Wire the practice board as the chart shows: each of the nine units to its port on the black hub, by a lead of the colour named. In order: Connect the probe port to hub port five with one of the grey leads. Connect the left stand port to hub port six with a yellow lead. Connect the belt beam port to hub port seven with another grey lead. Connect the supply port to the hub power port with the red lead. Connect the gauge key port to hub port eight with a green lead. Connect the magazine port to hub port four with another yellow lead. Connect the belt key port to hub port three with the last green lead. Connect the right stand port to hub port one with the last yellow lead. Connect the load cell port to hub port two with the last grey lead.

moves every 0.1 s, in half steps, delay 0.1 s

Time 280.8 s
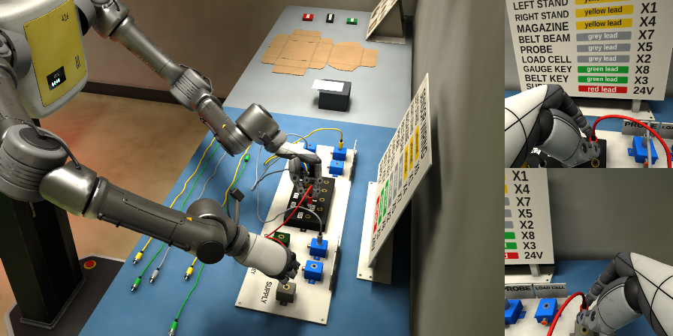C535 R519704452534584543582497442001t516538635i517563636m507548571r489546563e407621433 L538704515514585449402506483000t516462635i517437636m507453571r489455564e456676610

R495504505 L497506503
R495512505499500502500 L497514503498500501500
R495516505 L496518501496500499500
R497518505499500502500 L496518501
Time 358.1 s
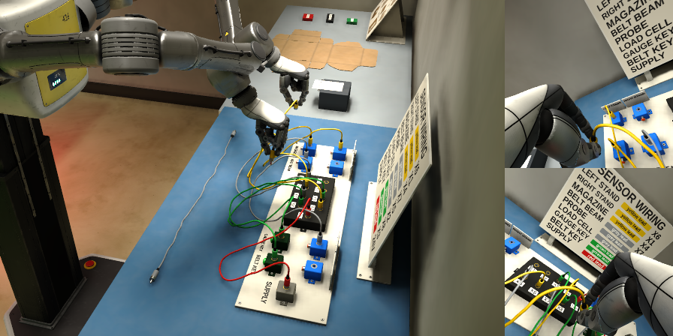C535 R517680533504600497595495469001t516538635i517562636m507548568r489547560e444591479 L537680597511599501401511490001t517462634i517438636m507452569r489454560e471604672

R575506531533500485500 L558504461465488495500e513534480
R571510532534500487500 L556510462464488495500e514536475
R571514531534502487500 L554512462464488497500e514548474
R566522530533502485500 L551520465466488497500e510556475
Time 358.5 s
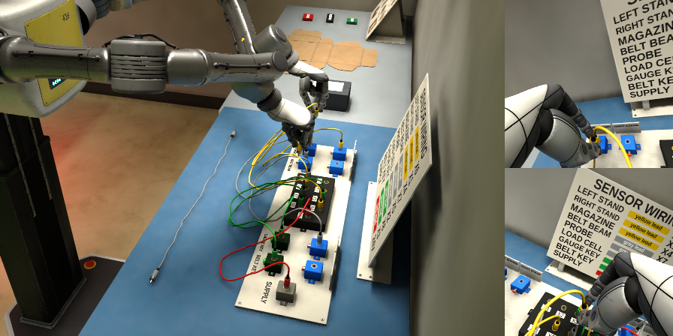C535 R535680541513597520595494468001t516538635i517562636m507548568r489547560e446601481 L551681587513596476403508479001t517462634i517438636m507452569r489454560e474610668

R561530527533500485500 L549528468466488497500
R556546524531500485500 L543542469468488496500
R547564520528502488500 L534562474472490495500
R528572513516502491500 L521572484482494496500
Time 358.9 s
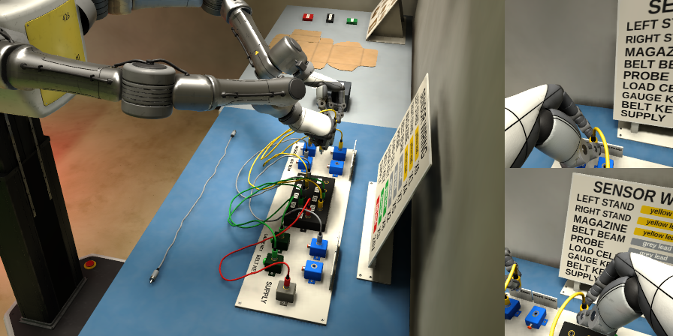C535 R550686548521588542594493466001t516538635i517562636m507548568r489547560e448617486 L563686579517587454405502469001t517462634i517438636m507452569r489454560e475622663

R510572506 L508572492e500560469
R497560503 L499558496499498498500e499544473
R492546502 L493544498e500536477
R492524500t502513496i502487495 L494522500t501490497i502510497m500499499
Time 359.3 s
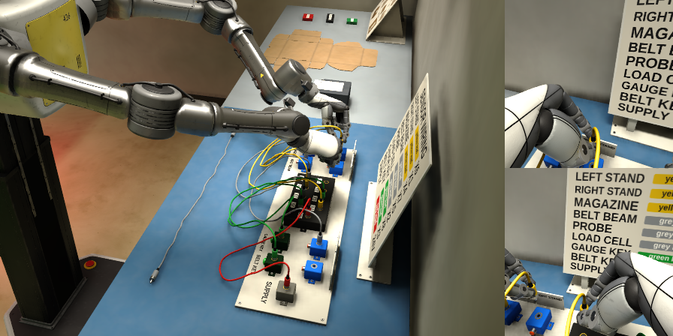C535 R556701550524584548594493465001t516538635i517562636m507548568r489547560e448630493 L567701576519583448406500467001t517462634i517438636m507452569r489454560e475634658

Rt501509498i501491497 Lt501493498i501507498
Rt501508498i501492497m500500501r500499502 Lt501495498i501506498m500500501r500501502
Rm500500502r500498503 Lt501495499m500501503r500501503
Ri501492498m500499503 L498498499i501507498
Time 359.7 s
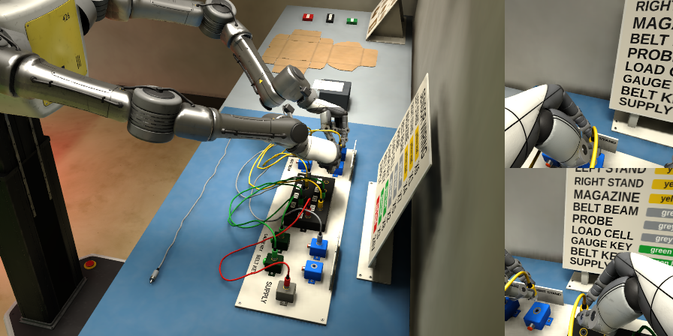C535 R556704550525584548593493465001t516538635i517562636m507548568r489547560e448633495 L566704576519583448406501466002t516462634i517437636m507451568r489454560e474637658

Rr500499502 Lm500501503
R492496500
R490494501
hold
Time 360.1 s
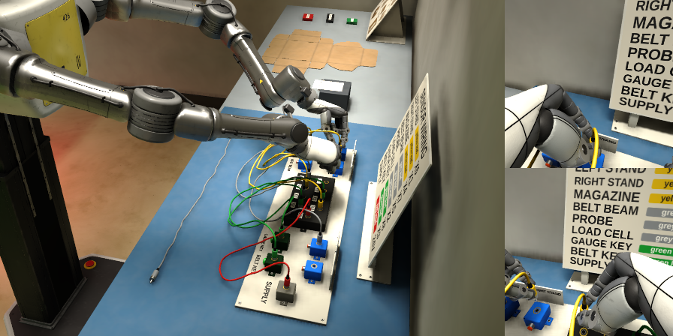C535 R555704550525584548593492465001t516538635i517562637m507547571r489545563e448633495 L566704576519583448406501466002t516463635i517438636m507452572r489455563e474637657

hold
hold
R493504498501500504500 L498506499503500503500
R493512498500500508500 L498512499506500507500
